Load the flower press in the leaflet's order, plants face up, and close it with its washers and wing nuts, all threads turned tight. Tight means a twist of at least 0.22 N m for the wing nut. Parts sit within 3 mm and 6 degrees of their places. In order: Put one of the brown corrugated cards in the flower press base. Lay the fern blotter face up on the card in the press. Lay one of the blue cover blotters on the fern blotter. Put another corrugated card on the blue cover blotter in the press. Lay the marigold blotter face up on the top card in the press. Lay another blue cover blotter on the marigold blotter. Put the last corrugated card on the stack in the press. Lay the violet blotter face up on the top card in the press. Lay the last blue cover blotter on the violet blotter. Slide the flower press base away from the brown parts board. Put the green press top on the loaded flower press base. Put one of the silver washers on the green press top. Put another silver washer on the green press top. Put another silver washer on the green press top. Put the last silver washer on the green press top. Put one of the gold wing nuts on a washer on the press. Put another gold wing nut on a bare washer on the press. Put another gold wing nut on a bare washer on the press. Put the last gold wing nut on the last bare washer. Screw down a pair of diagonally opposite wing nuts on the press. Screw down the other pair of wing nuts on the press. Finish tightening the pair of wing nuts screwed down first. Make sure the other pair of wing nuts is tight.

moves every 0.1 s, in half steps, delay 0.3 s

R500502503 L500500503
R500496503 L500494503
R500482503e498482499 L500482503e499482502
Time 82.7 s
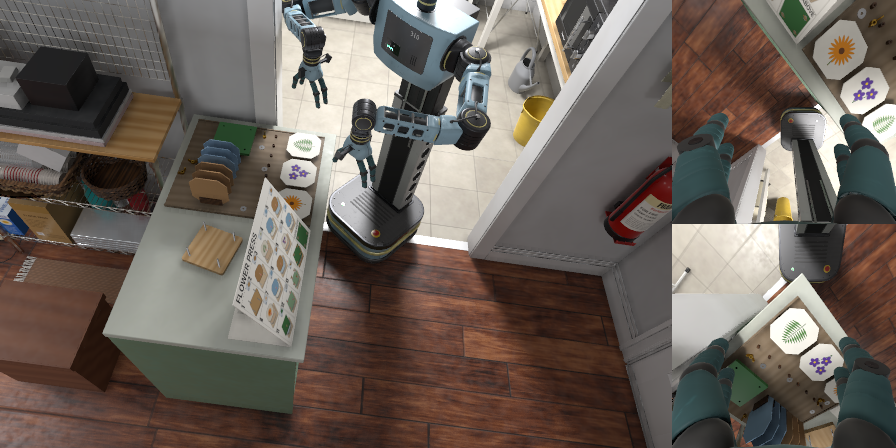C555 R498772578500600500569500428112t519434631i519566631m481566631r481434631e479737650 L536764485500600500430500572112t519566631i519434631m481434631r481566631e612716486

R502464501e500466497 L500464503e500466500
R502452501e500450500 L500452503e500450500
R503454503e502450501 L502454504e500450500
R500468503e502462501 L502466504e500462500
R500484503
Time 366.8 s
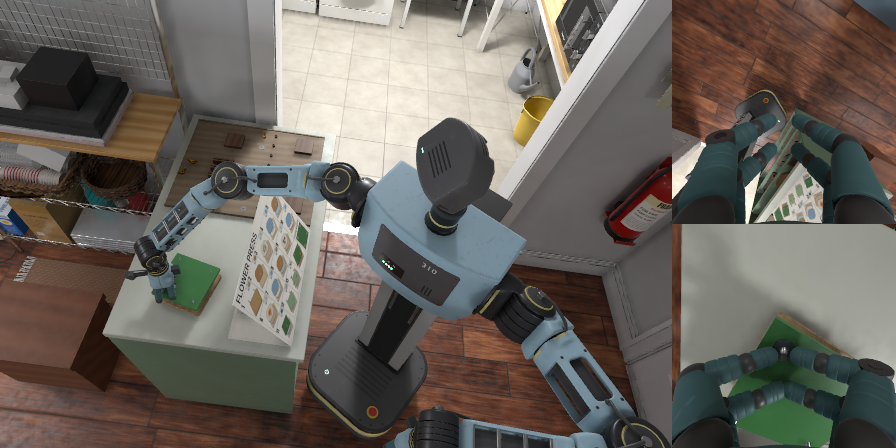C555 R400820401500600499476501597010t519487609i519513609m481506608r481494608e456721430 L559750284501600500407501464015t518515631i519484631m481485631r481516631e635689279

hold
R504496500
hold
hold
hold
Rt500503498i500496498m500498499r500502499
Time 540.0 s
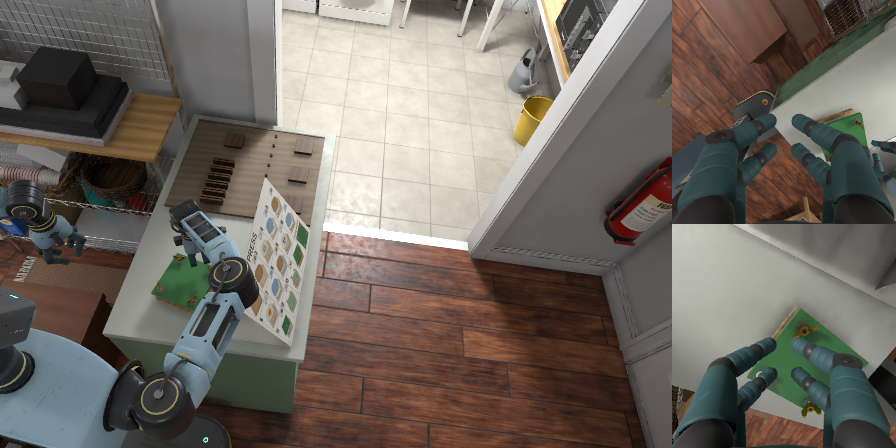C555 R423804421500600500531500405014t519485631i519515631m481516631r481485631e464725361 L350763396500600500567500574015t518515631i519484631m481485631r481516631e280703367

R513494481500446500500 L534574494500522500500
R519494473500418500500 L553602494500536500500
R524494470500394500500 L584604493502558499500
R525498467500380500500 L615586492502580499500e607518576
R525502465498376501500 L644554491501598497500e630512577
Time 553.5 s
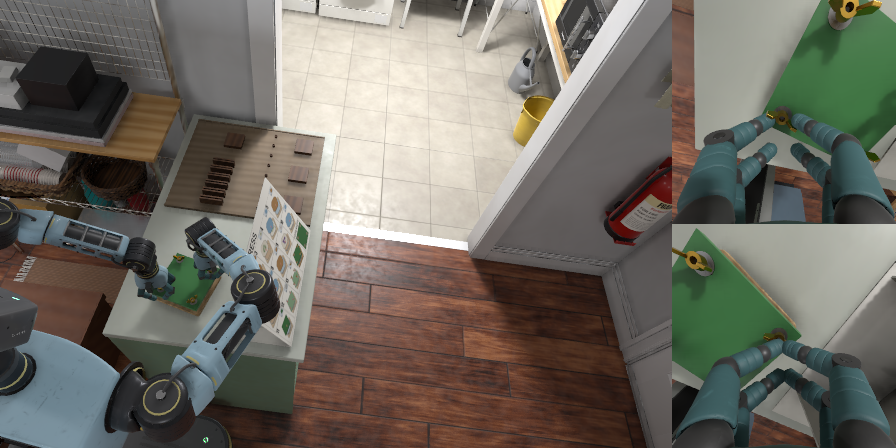C555 R433811412500600502589499546000t518493627i519505624m481506628r481494628e476727355 L397813395500600501599500516016t519515631i519483632m481485631r481515631e328722389

Rt500491503i500518510 Li500503499
Rt500490503i500519509 Li500503499
R492524496t500489503i500521509 L499500503500506500500i500503499
R501502502500498500500t500488504i500522509 L501500502500498500500i500503499
Rt500487504i500524509
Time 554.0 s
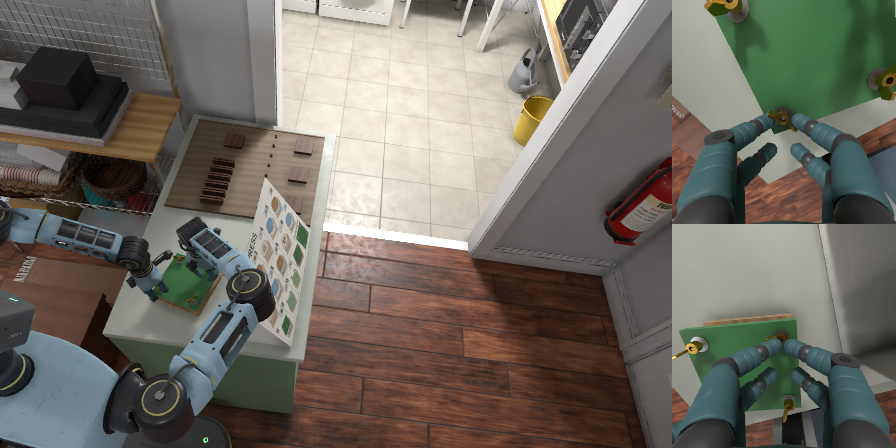C555 R429810412501600502590500457001t518490629i519508627m481515630r481485631e473728356 L392813396500600500573500432016t519515631i519483631m481485631r481515631e326721389

Rt500486504i500525508 Li500503499
R504508499i500525506 L500500500
Rt500502499i500524504 Li500502500
R507508496t500504498i500527503m500503500r500497500 L501500498500494500500t500503500i500498500m500497500r500503500
R507498496i500528502 L505500496500478500500i500497500
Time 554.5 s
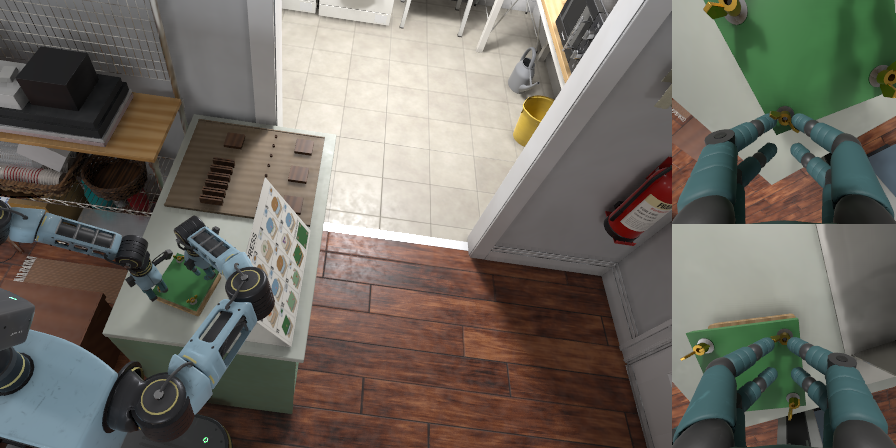C555 R428809412501600502590500456013t518482632i519511631m481516631r481485631e473727357 L392813396500600500573500431015t519516631i519485631m481485631r481515631e325721389

R507490496i500525502 L506496494500462500500t499503500i500497500
R501476498i500494497 L506486494500458500500t500501500i500497500
R499476496t500501500i500484497 L504474492500462500500
Ri500483497 L501462496t500499500
L501458496
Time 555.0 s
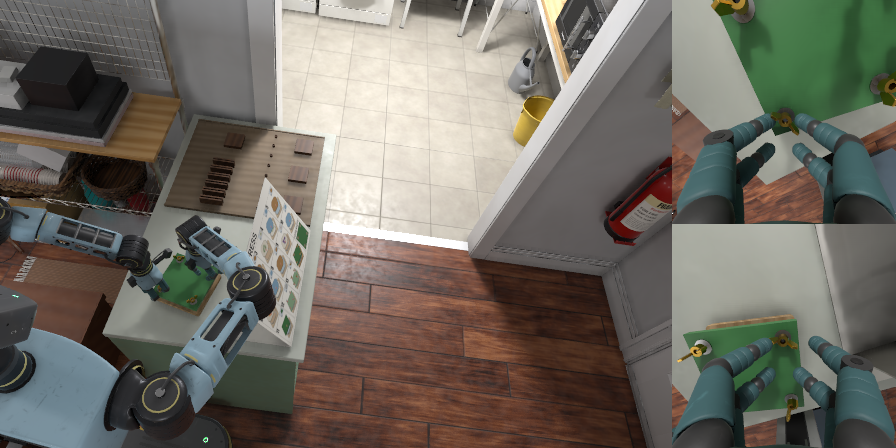C555 R428809412501600502590500457038t518480631i519534635m481518631r481482631e474727356 L392813396500600500577500436019t519519631i519484631m481482631r481518631e325721389

L501464497
L499474498
L499484498
hold
hold
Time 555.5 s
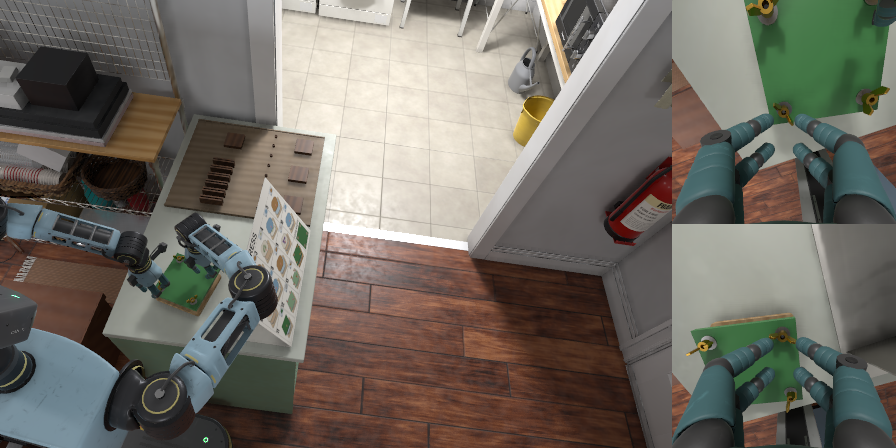C555 R428806412501600502590500457022t518482631i519520632m481518631r481482631e475725356 L393807396501600500588500452021t518519631i519482631m481482631r481518631e324718389

R499498498
L499500498
hold
hold
hold
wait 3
